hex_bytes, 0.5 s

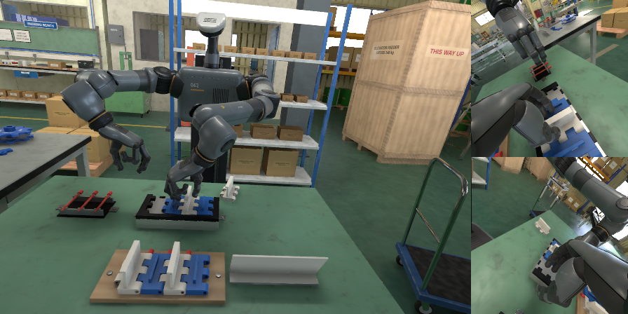R -284 320 692, 0 100 0, 99 0 11, 39, tips 17 19 123, 26 74 125, 6 74 125, -13 40 66. L -113 376 656, 9 97 20, 99 -10 4, 29, tips 17 -24 123, 26 -70 125, 6 -69 125, -13 -40 66. Base. Camera 458, 3 36 93, 100 -8 0

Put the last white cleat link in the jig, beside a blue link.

958CD78887D27FA93E9938008008008008008008008008008008008008BFAD66308AA79260EB17800800800800800800800800800800800800800800800
